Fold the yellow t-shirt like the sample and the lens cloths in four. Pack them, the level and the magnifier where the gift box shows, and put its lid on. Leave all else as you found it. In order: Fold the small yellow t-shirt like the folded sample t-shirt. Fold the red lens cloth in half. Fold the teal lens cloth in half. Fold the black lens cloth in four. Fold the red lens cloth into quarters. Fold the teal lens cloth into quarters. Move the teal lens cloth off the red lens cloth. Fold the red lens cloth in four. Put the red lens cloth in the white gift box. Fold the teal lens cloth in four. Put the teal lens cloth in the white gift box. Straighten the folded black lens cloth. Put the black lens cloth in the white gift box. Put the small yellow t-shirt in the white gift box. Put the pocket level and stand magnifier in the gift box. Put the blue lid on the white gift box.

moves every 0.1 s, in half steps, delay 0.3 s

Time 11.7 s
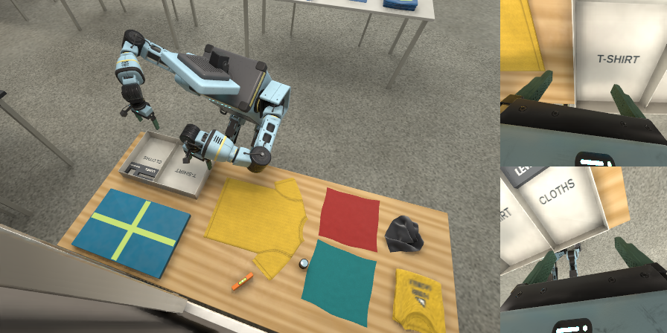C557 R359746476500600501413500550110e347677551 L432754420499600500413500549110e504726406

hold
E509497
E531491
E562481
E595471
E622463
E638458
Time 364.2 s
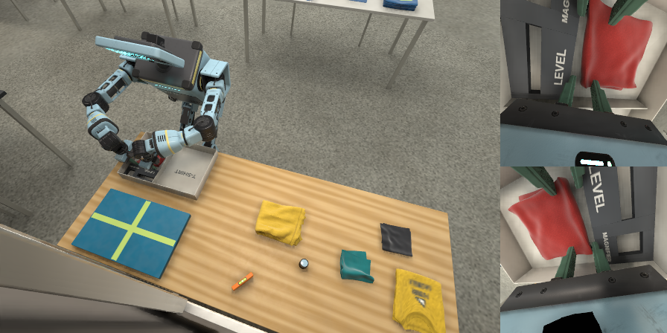C557 R342778439518598512469518407036e290728497 L366777432493597522531481593035e442722447

R496434514483500506500 L509434508483502506500
R499458511490500503500 L507456508
R499486504 L503486503498500501500
hold
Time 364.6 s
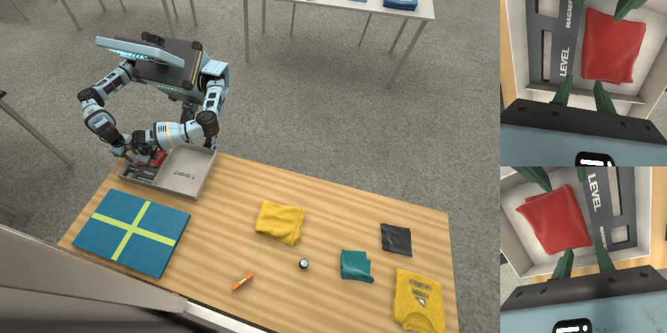C557 R341765439513599497468502405039e284721500 L367764430488599506532499595040e448712448

R499502498500500500500
R500500500 L501498502
R503496501499492503500 L506494500501500502500
R505492503499484503503 L514486498501500504505
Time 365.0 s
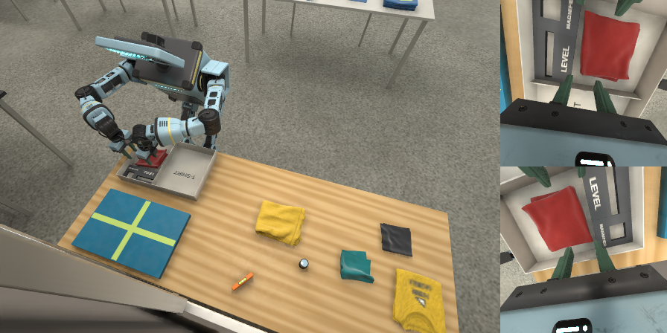C557 R340763439513599496468500405039e284720500 L367763430487599505532500595040e449711448

R509486501499474503500e509486495 L522478497502500506500
R511482503497466505494e513480494 L527472498502500508500
R511480503496464506500 L528468497503500510500
R511482503496462506494 L530468496503500510500
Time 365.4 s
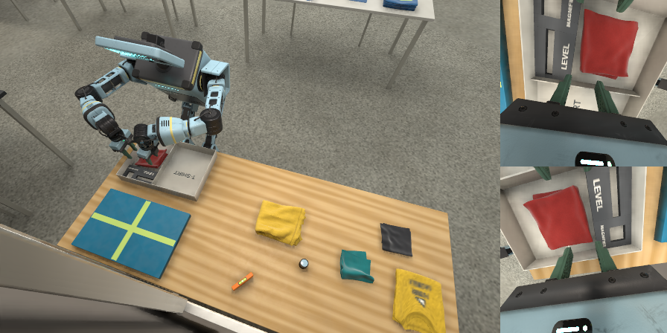C557 R341762440512599497477499403042e284719500 L369760430485599505532500595045e451711448

R514488504497462505500 L531474498503498510500
R518492503499464504500 L532476500503498510500
R520498502499464503500 L535482505504500511500
R520502502499462503497 L539486508504502513504
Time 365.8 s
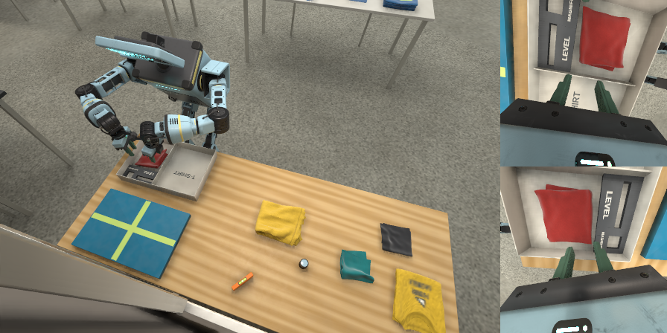C557 R344758440508600497508496400036e288716498 L377753430478597507531500595045e462710450

R521504501499462504507 L539488508504500513500e554502516
R521506501499464504500 L537486509504500513500
R521506501499464503500e518494492 L539486510504500513500
R521506501499464503497 L539488510506500513500
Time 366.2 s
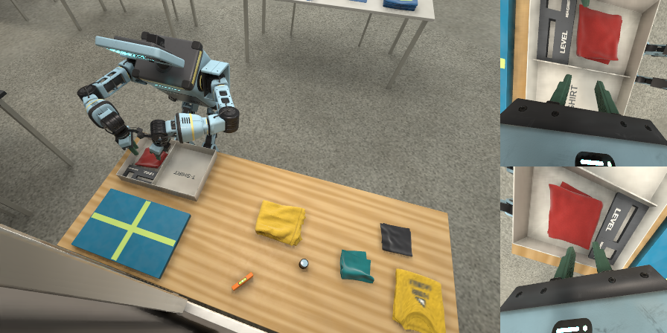C557 R348758441507600499533497406033e291716497 L384750431470595510531500595045e470711451

R523504501499462503507 L537488511506500513500
R521506501499462504500 L539488510504500513500
R521504501499464504500 L539486510504500513500
R521504501499464503497 L539488510504500511500
